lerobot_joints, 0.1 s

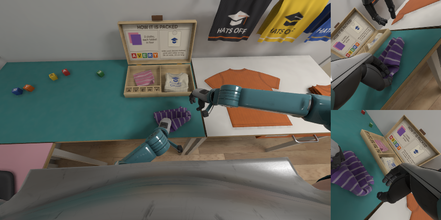R joints 58 52 -88 115 27 -51 56, 432 -170 883, 0 0 -100, 91 42 0, 31, tips 15 24 124, 21 70 125, 4 70 125. L joints 3 5 -54 101 -27 -67 48, 336 -18 793, 7 -1 -100, -98 19 -7, 10, tips 17 -38 121, 21 -61 123, 4 -65 124. Torso joints 382. Base. Head -3 61. Camera 111 -3 1420, 49 -2 -87, -4 -100 0
{"right_j1.pos": 58.3, "right_j2.pos": 52.5, "right_j3.pos": -88.1, "right_j4.pos": 115.2, "right_j5.pos": 27.4, "right_j6.pos": -50.6, "right_j7.pos": 56.2, "right_grip.pos": 32, "right_thumb_x.pos": 15.1, "right_thumb_y.pos": 23.8, "right_thumb_z.pos": 124.3, "right_index_x.pos": 20.9, "right_index_y.pos": 70.1, "right_index_z.pos": 125.0, "right_middle_x.pos": 4.2, "right_middle_y.pos": 69.6, "right_middle_z.pos": 124.9, "left_j1.pos": 3.5, "left_j2.pos": 5.4, "left_j3.pos": -54.0, "left_j4.pos": 101.2, "left_j5.pos": -26.7, "left_j6.pos": -67.1, "left_j7.pos": 47.5, "left_grip.pos": 10, "left_thumb_x.pos": 16.7, "left_thumb_y.pos": -38.3, "left_thumb_z.pos": 121.0, "left_index_x.pos": 21.0, "left_index_y.pos": -60.7, "left_index_z.pos": 123.2, "left_middle_x.pos": 4.1, "left_middle_y.pos": -65.3, "left_middle_z.pos": 123.9, "t1.pos": 381.5, "forward.pos": 0.0, "left.pos": 0.0, "turn_left.pos": 0.0, "pan.pos": -2.6, "tilt.pos": 60.8}

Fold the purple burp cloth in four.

{"right_j1.pos": 58.3, "right_j2.pos": 52.4, "right_j3.pos": -88.1, "right_j4.pos": 115.1, "right_j5.pos": 27.4, "right_j6.pos": -50.6, "right_j7.pos": 56.1, "right_grip.pos": 33, "right_thumb_x.pos": 15.2, "right_thumb_y.pos": 23.4, "right_thumb_z.pos": 124.4, "right_index_x.pos": 20.9, "right_index_y.pos": 70.5, "right_index_z.pos": 125.0, "right_middle_x.pos": 4.2, "right_middle_y.pos": 69.6, "right_middle_z.pos": 124.9, "left_j1.pos": 2.9, "left_j2.pos": 5.7, "left_j3.pos": -54.2, "left_j4.pos": 101.3, "left_j5.pos": -27.5, "left_j6.pos": -66.6, "left_j7.pos": 48.0, "left_grip.pos": 2, "left_thumb_x.pos": 16.7, "left_thumb_y.pos": -43.3, "left_thumb_z.pos": 120.0, "left_index_x.pos": 21.0, "left_index_y.pos": -55.7, "left_index_z.pos": 122.2, "left_middle_x.pos": 4.1, "left_middle_y.pos": -60.4, "left_middle_z.pos": 122.9, "t1.pos": 381.6, "forward.pos": 0.2, "left.pos": 0.0, "turn_left.pos": 0.0, "pan.pos": -2.5, "tilt.pos": 60.8}
